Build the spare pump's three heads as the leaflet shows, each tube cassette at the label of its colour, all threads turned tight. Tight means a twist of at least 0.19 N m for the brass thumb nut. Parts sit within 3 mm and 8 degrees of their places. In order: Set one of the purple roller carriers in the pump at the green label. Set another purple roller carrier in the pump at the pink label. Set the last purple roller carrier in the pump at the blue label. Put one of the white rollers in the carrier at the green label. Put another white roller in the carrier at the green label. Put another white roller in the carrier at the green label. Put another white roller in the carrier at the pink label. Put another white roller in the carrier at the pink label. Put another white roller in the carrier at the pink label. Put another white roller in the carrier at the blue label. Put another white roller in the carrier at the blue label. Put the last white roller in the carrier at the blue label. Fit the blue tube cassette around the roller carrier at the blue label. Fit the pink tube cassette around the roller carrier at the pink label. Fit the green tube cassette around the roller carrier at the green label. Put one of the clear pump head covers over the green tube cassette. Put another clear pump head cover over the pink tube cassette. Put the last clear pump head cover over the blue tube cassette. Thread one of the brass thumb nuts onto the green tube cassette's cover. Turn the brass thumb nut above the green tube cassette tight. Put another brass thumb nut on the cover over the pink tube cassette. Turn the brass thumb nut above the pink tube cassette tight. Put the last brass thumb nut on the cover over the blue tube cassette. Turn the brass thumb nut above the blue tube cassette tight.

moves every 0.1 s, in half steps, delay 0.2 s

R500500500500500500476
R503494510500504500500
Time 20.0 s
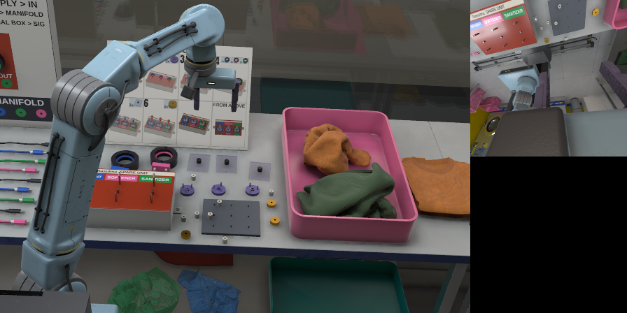C537 R493703562501600501600499498072e444660497

R506486526500512500500
R518502561500526500500
R528534598500542500500
R534570620498552501500
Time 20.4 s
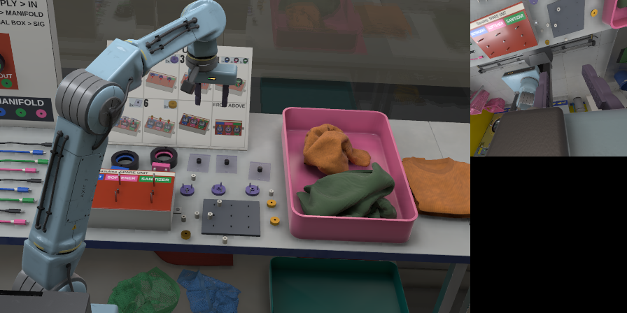C537 R495702569501600501599499488048e448662503

R535596621498556501500
R525608593500544500500
R514612554502524499500
R506608520502510499500
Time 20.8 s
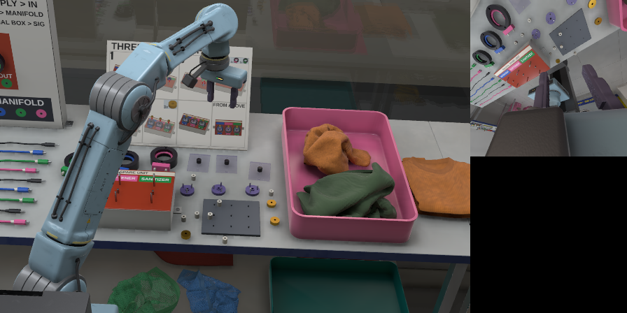C537 R502721593500600499588500453048e457677525

R503608505
R500610500
R499608498
R499610498
